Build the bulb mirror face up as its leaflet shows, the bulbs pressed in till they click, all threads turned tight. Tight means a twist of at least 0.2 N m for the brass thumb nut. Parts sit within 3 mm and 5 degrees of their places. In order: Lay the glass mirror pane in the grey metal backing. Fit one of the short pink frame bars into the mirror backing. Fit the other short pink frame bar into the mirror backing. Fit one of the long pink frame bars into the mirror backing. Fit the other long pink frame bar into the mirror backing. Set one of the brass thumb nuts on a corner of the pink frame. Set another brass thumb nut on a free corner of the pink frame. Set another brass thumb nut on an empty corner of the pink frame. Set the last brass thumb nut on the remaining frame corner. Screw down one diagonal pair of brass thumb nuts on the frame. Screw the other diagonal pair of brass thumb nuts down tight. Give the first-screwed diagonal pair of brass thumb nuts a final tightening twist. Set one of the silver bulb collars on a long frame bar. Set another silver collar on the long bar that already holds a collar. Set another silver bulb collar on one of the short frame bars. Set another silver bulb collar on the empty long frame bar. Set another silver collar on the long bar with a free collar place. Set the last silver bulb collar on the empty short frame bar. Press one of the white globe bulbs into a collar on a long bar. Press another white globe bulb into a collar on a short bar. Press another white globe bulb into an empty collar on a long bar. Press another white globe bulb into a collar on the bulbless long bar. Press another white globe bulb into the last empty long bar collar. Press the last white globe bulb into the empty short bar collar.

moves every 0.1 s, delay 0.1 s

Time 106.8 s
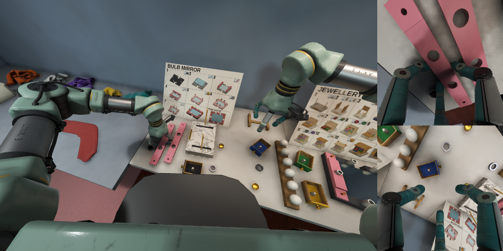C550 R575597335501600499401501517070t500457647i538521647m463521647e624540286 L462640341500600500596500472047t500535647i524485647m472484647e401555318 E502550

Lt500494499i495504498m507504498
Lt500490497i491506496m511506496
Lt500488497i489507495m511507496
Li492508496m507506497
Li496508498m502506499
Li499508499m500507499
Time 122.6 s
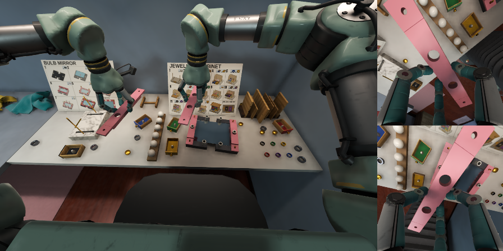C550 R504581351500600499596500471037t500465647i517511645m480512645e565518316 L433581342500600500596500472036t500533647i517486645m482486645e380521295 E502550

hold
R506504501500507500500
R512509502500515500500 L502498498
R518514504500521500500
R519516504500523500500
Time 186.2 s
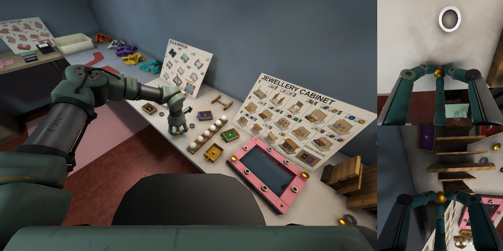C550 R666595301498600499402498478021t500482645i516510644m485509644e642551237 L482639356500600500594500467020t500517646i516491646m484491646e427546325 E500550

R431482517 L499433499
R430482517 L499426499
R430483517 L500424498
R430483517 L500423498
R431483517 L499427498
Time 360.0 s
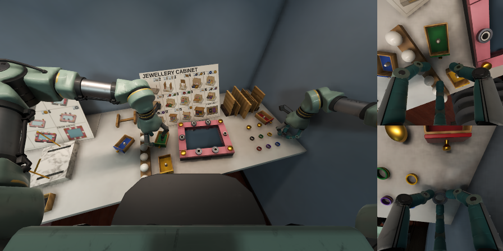C550 R627635350504600502600496494027t500478646i519511646m481510646e628551283 L460618331500600500597500526044t500530646i526485647m474485647e394539312 E500550

R467443497e499470498
R452452496
R438466496
R431477495499501500500
R428484495
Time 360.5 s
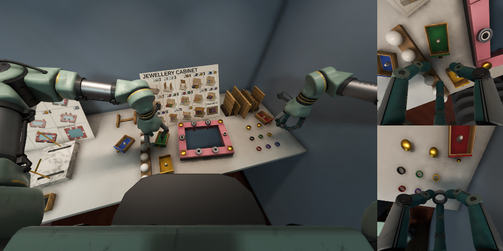C550 R609616349504600502600496494027t500478646i519511646m481510646e628540283 L460618331501600500597500526044t500530646i526485647m474485647e395539312 E500550

R426487495500501500500
R426487495500501500500
R426488495
R426488495
R426489495500501500500
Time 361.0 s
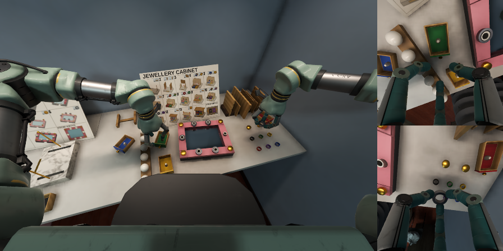C550 R583612348505600502600495493027t500478646i519511646m481510646e622537290 L460618331500600500597500526044t500530646i526485647m474485647e395539312 E500550

R426490495e463491535
R426493495
R428501495500501501500
R434510495i493495497m509496496
R454519496
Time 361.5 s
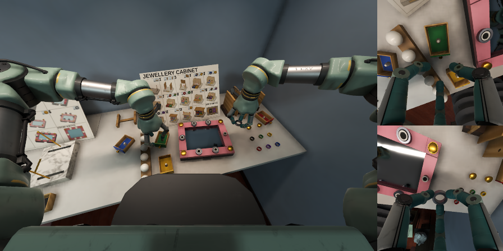C550 R551611347505600502600495491027t500478646i519511646m481510646e605534307 L460618331501600500597499526044t500530646i526485647m474485647e395539312 E500550

R475522498
R492517499
R499509499
hold
hold
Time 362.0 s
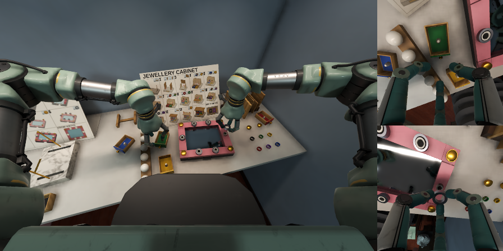C550 R545617346504600502600496491027t500478646i519510646m482511646e600538310 L460618331501600500597499526044t500530646i526485647m474485647e395539312 E500550

hold
hold
R500499499
hold
R501500499
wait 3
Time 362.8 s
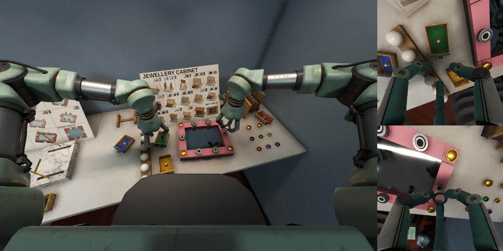C550 R545617346504600502600496491027t500478646i519510646m482511646e600538310 L460618331501600500597499526044t500530646i526485647m474485647e395539312 E500550

R501513498
R501525498
R501531498
R500527499
R500521498
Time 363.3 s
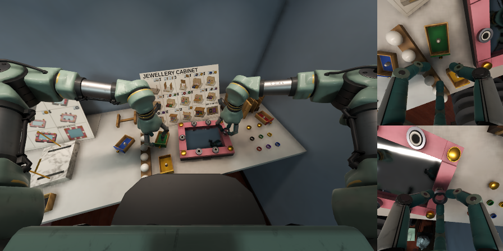C550 R545625346504600501600496491027t500478646i519510646m482511646e600542311 L460618331501600500597499526044t500530646i526485647m474485647e395539312 E500550

R500517498
R500511498
hold
hold
hold
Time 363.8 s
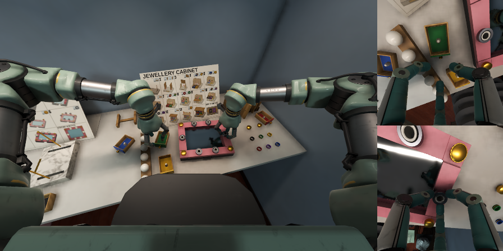C550 R545630346504600502600496491027t500478646i519510646m482511646e600547311 L460618331501600500597499526044t500530646i526485647m474485647e395539312 E500550

hold
Rt500503499i496498499m504498499
Rt500499500i499500500m501500500
Rt500498500i501501500m499501500
Rt500497500i502501500m498501500
Rt500496500i503502500m497502500
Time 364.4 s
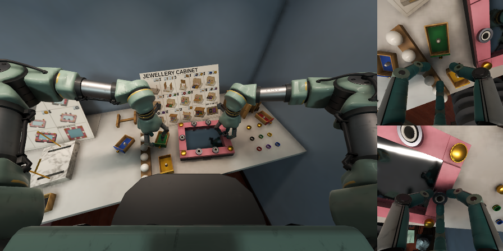C550 R545630346504600502600496491031t500476647i521511647m480512647e600547311 L460618331501600500597499526044t500530646i526485647m474485647e395539312 E500550

Rt500495500i505503500m494503500
Rt500496500
Rm496502500
hold
Ri501501500
hold
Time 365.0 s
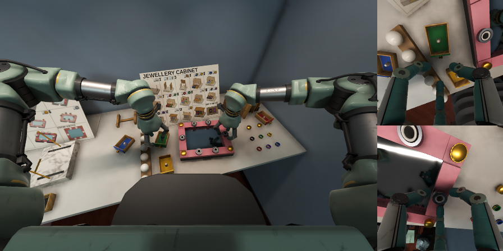C550 R545630346504600502600496491043t500471647i526515647m474515647e600547311 L460618331501600500597499526044t500530646i526485647m474485647e395539312 E500550

hold
R500491499 L489496510500507500500
R500482499 L477493521500515500500
R500468499 L467490531500521500500
R499460499 L463490533500523500500
R499466499 L463491535501523500500
L463494535501523500500
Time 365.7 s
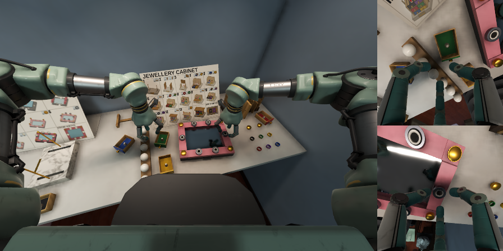C550 R545621346504600502600496491043t500471647i526515647m474515647e601540310 L450616340501600499600499504044t500530646i526485647m474485647e390536308 E500550

L465501533501524500500
L468509530501523500500
L478518520500517501500
L488521511
L496516503
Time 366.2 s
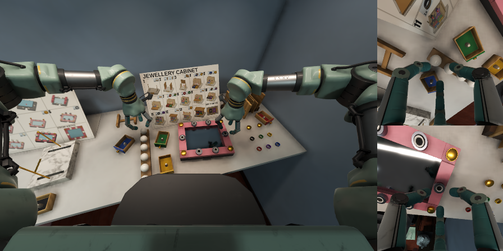C550 R545618346504600502600496491043t500471647i526515647m474515647e601539310 L438618352501600500597499477044t500530646i526485647m474485647e388537307 E500550

L499509500
hold
hold
hold
L500512499
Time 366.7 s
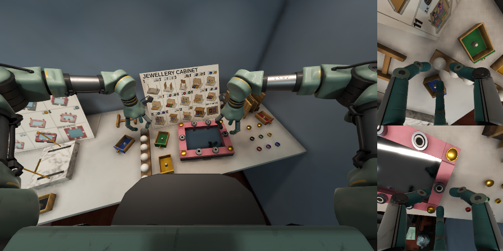C550 R545618346504600502600496491043t500471647i526515647m474515647e601539310 L437622353500600500596500473044t500530646i526485647m474485647e389539308 E500550

L500524499501500499500
L500531498
L500527499
L500517499
L500508499
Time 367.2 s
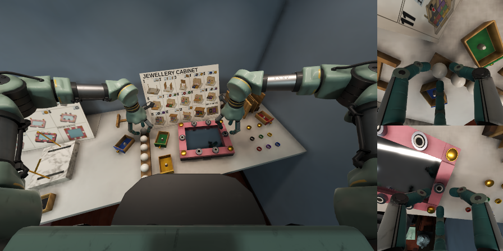C550 R545618346504600502600496491043t500471647i526515647m474515647e601539310 L437631353501600500596499473044t500530646i526485647m474485647e389544308 E500550

hold
hold
hold
Lt500496500i495503500m505503500
hold
Lt500496500i495503500m505503500
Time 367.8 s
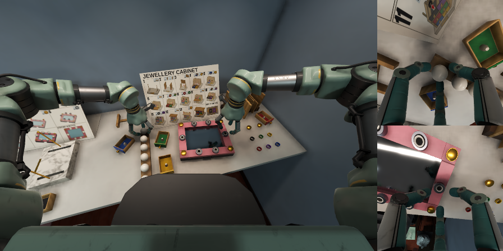C550 R545618346504600502600496491043t500471647i526515647m474515647e601539310 L437633353501600500596499473037t500527646i523487647m477486647e389546308 E500550

Lt500496501i495503500m505503500
Lt500496501i495503500m505503500
Lt500495500i499501500m501501500
Lt500497498i495503498m505503498
Lt500497498i495503497m505504497
hold
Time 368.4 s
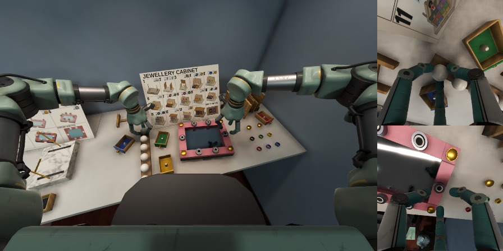C550 R545618346504600502600496491043t500471647i526515647m474515647e601539310 L437633353501600500596499473031t500523647i520488647m480488647e389546308 E500550

Lm505503498
hold
hold
R510498489 L500491499
R520498479 L500482499
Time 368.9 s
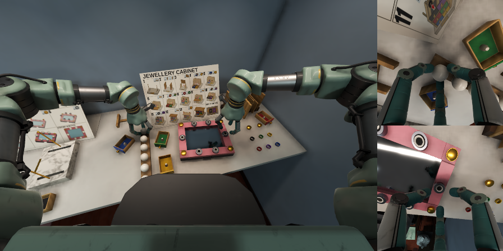C550 R546618346504600502600496491043t500471647i526515647m474515647e601539310 L437633353501600500596499473030t500524647i520489646m480489647e389546308 E500550

R529498471 L503463499
R530499469 L508448499e506468500
R522499477 L523443502e516466506
R512499487 L540448505
L556461508
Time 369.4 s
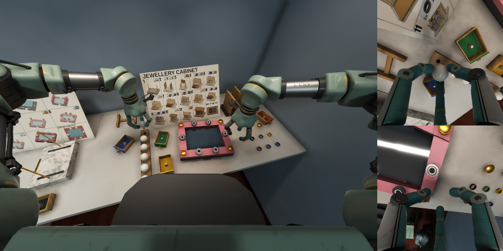C550 R555618337504600502600496491043t500471647i526515647m474515647e611539303 L441617354501600501596499473030t500524647i520489646m480489647e389537308 E500550

L565472510
L570481510
L573486510
L574488510
L574490510
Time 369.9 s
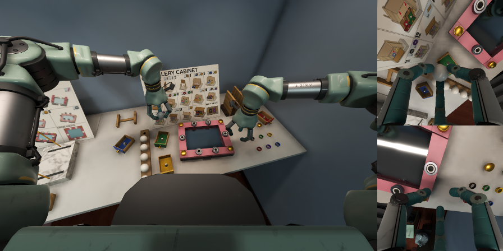C550 R555618336504600502600496491043t500471647i526515647m474515647e611539302 L467607358500600500596500474030t500524647i520489646m480489647e408531317 E500550

L573491510
L572494510
L570501510
L564510509
L545518506
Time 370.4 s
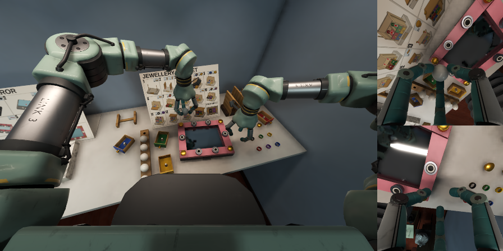C550 R555618336504600502600496491043t500471647i526515647m474515647e611539302 L496606362500600500596500474030t500524647i520489646m480489647e435531324 E500550

L525522502t500496498i496502499
L507517500
hold
hold
hold
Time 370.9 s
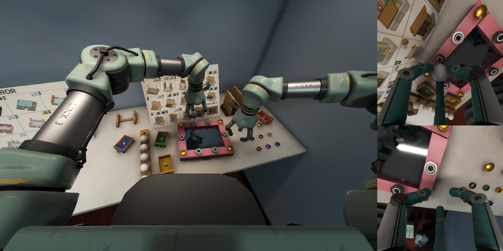C550 R555618336504600502600496491043t500471647i526515647m474515647e611539302 L505612364501600500596499474030t500524646i520489647m481488647e447537325 E500550

hold
hold
hold
L498499498
R498498499 L497499498
hold
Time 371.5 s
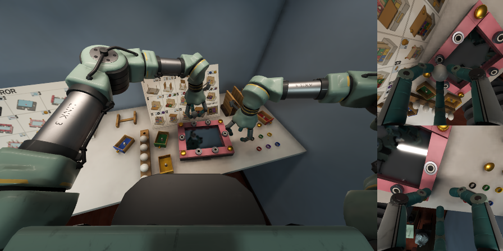C550 R555618336504600502600496491043t500471647i526515647m474515647e611539302 L505613364501600500596499473030t500524646i520489647m481488647e447537325 E500550

hold
hold
L499509499500499501500
L499518500
L499524500
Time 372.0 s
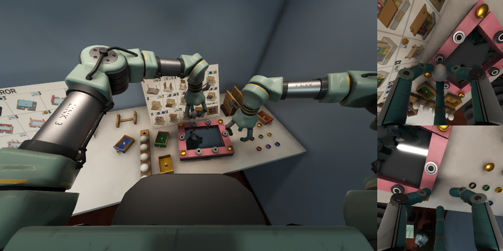C550 R555618336504600502600496491043t500471647i526515647m474515647e611538302 L505615364500600500597500474030t500524646i520489647m481488647e447539325 E500550

L499521499
L499516499
L499513498
L499508499500500500500
hold
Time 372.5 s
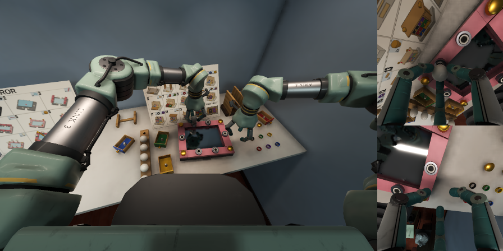C550 R555618336504600502600496491043t500471647i526515647m474515647e611538302 L505622364500600500597500474030t500524646i520489647m481488647e448543326 E500550

hold
L499499498
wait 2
L499503498t500492497i489505495m511507495
L499509499t500485493i480510489m519512489
L499513499t500479490i473515484m526516483
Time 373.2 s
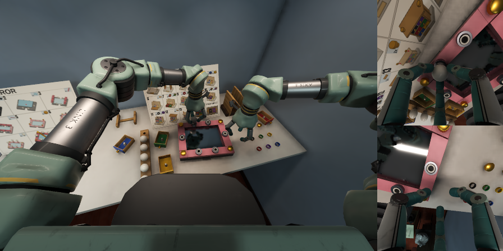C550 R555618336504600502600496491043t500471647i526515647m474515647e611538302 L505623364500600500597500474029t500523646i519489646m481489647e448545326 E500550

L499514499t500479490i475514485m526515483
L498511498
L498509498
L498502498m525515485
L498495498i475515485
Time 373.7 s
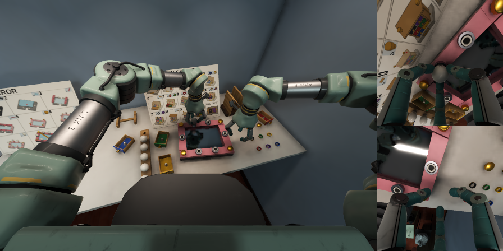C550 R555618336504600502600496491043t500471647i526515647m474515647e611539303 L505625365500600501597500474027t500522645i518489645m482489645e449546326 E500550

L498494498
L499494498
hold
hold
hold
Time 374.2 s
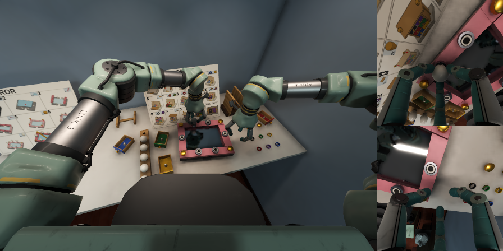C550 R555618336504600502600496491043t500471647i526515647m474515647e611538301 L505625364500600500597500474027t500522646i518490646m482489646e448545325 E500550

hold
Lt500489496i486508493m514508493
Lt500500499i499500500m501500500
Lt500501500i501499500m499499500
Lt500502500i502499500m498499500
Lt500503500i502499499m497499499
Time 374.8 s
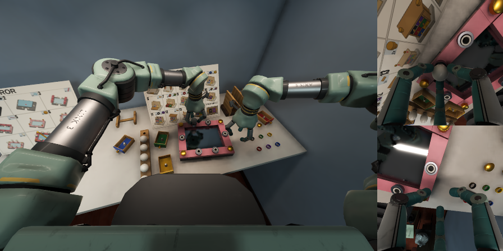C550 R555618336504600502600496491043t500471647i526515647m474515647e611538301 L505624364500600500597500474032t500524646i521488647m480488647e448545325 E500550

Lt500506500i506497499m494497499
Li505497500m494497500
hold
hold
Li501499500
hold
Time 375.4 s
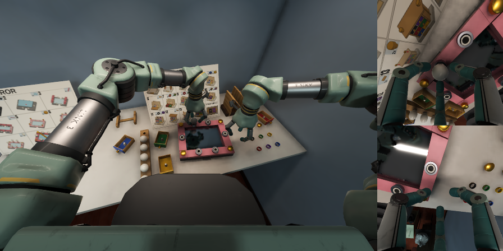C550 R555618336504600502600496491043t500471647i526515647m474515647e611539302 L505624364500600500597500474045t500530646i526485646m474485646e448545326 E500550

hold
L498484499
L495471497t500501500
L479464491500501500500t500497500i495503499m505503499
L459469483t500499500i499500500m501500500
L442479477500502500500t500495499i494504498m506504498
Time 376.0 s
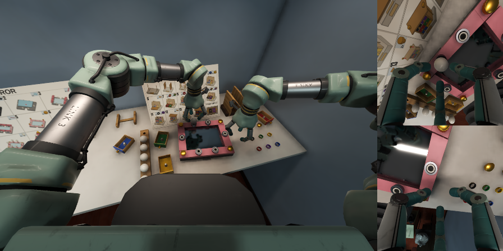C550 R555618336504600502600496491043t500471647i526515647m474515647e611538302 L502616363499600500596501474042t500529646i525486646m475486646e446540325 E500550

L433488475500503499500t500501501i502499501m498499501
L430494473
L429497473499503500500
L430498472t500501500
L430498472499503501500
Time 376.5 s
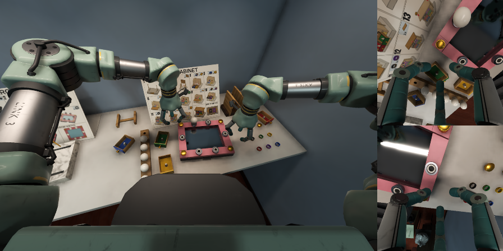C550 R555618336504600502600496491043t500471647i526515647m474515647e611539302 L473612352500600500595500470044t500530647i526485647m474485647e414532319 E500550

L430499473
L430502473499503500500
L433510474
L439519476500503500500
L458525482
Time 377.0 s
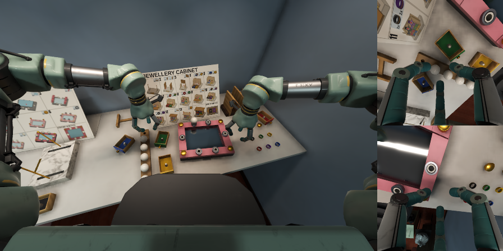C550 R555618336504600502600496491043t500471647i526515647m474515647e611539302 L448614343500600500594500467044t500530647i526485647m474485647e393532309 E500550

L477526490
L492518496
L499509499
R501499499
hold
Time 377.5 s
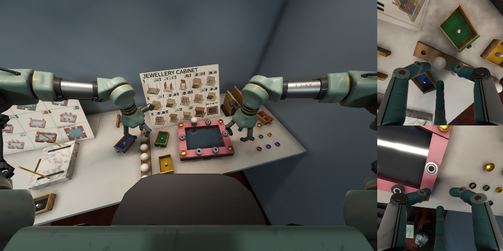C550 R555618336504600502600496491043t500471647i526515647m474515647e611539302 L440622340500600500594500466044t500530647i526485647m474485647e385537304 E500550

hold
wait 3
L501499500
hold
L501499499
hold
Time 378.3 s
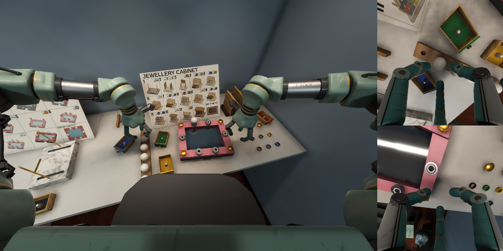C550 R555618336504600502600496491043t500471647i526515647m474515647e612539302 L440622340500600500594500466044t500530647i526485647m474485647e385537304 E500550

hold
L500512499
L499524499
L499531499
L499528499
L500518499
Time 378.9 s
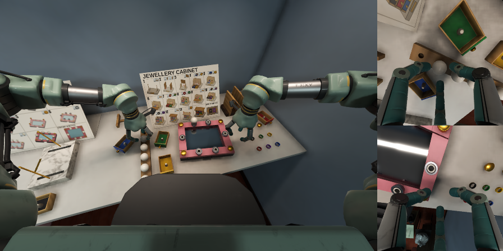C550 R555618336504600502600496491043t500471647i526515647m474515647e612539302 L440629340500600500594500466044t500530647i526485647m474485647e386540305 E500550

hold
hold
hold
hold
Lt500495500i495503500m505503500
hold
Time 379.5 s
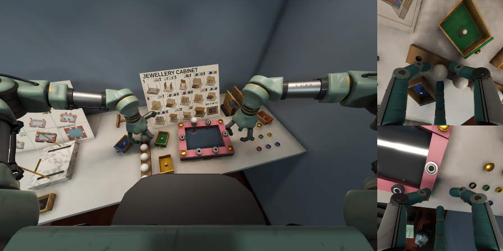C550 R555618336504600502600496491043t500471647i526515647m474515647e612539302 L440633340500600500594500466042t500529647i525485647m475486647e386543306 E500550

Lt500495500i495503500m505503500
Lt500495500i495503500m505503500
Lt500495500i495503500m505503500
Lt500499500i498501499m502501499
Lt500497498i495503497m505503497
hold
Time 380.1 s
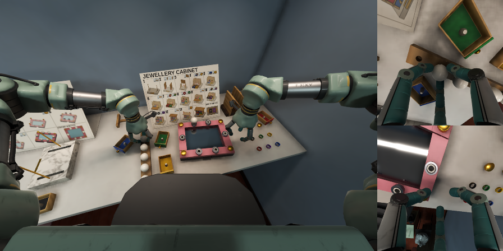C550 R555618336504600502600496491043t500471647i526515647m474515647e612539302 L440633340500600500594500466031t500524647i520488647m480488647e386543306 E500550

hold
hold
L500492499
L500484499
L501468499
L504455499
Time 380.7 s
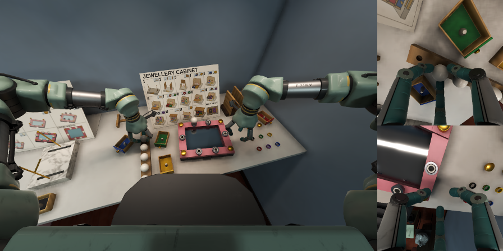C550 R555618336504600502600496491043t500471647i526515647m474515647e612539302 L440631340500600500594500466031t500524646i520489646m480489646e386543306 E500550

L516447500
L530447499
L546456499499500500500
L556466499
L563477499
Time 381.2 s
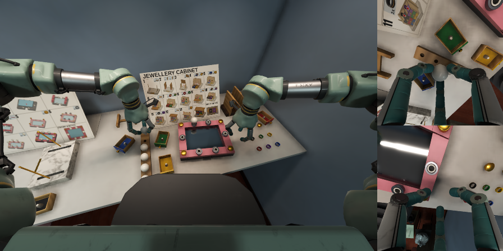C550 R555618336504600502600496491043t500471647i526515647m474515647e612539302 L448613341500600500594500466031t500524646i520489646m480489646e390532307 E500550

L566483500
L568487499
L567491499
L565499499
L560508499
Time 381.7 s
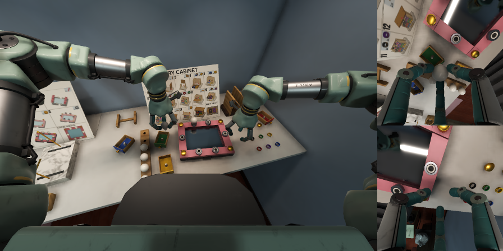C550 R555618336504600502600496491043t500471647i526515647m474515647e611539302 L473606341500600499594500466031t500524646i520489646m480489646e410528317 E500550

L542517499
L523521499
L507517499
hold
hold
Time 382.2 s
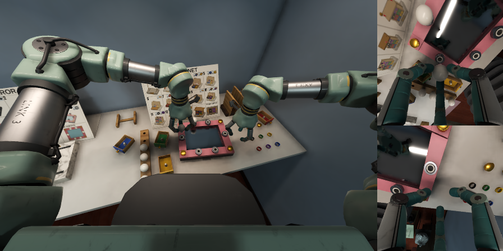C550 R555618336504600502600496491043t500471647i526515647m474515647e611538302 L489612341500600499594500466031t500524646i520489646m480489646e424533322 E500550

hold
hold
hold
hold
hold
L498499498i497502499m504502499
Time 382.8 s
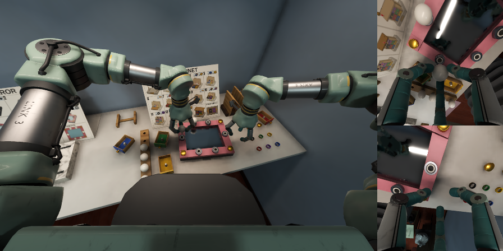C550 R555618336504600502600496491043t500471647i526515647m474515647e611539302 L490613341500600499594500466031t500524646i520489646m480489646e424533323 E500550

hold
hold
hold
L498512499
L498524499501501500500
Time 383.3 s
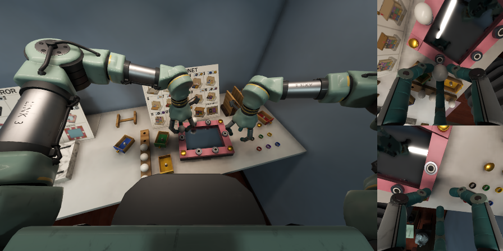C550 R555618336504600502600496491043t500471647i526515647m474515647e611539302 L489613341500600500594500466031t500524646i520489647m480489647e424534323 E500550

L498530499
L499525499
L499515499
hold
hold
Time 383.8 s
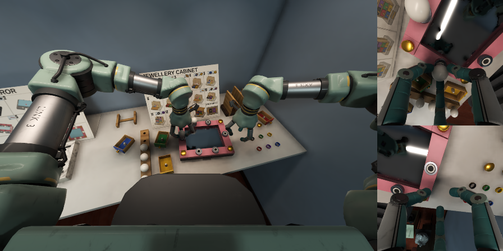C550 R555618336504600502600496491043t500471647i526515647m474515647e611539302 L489622340500600500594500465031t500524646i520489647m480489647e425539324 E500550

hold
hold
L499504499t500492497i490506496m510507495
L499509499t500484493i481511490m519512489
L499513499t500479490i474515484m526516484
L499514499
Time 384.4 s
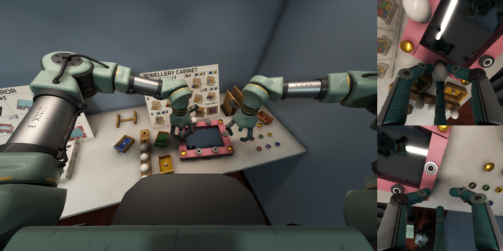C550 R555618336504600502600496491043t500471647i526515647m474515647e611539302 L489624341500600500594500465028t500523646i519489646m481490646e425541324 E500550

L499512498
L499510499i477514486m525515485
L498502499i475514485m525514485
L498496499
L498494498
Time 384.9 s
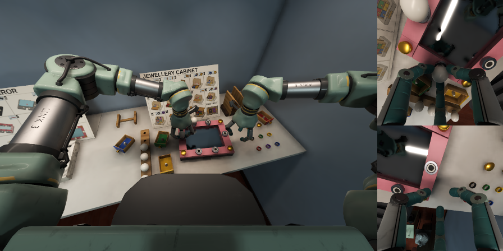C550 R555618337504600502600496491043t500471647i526515647m474515647e611539303 L489625341500600501594500465027t500522645i518490645m481490645e425542325 E500550

hold
hold
hold
Lt500484493i481511489m520511489
Lt500495498i493504497m507504497
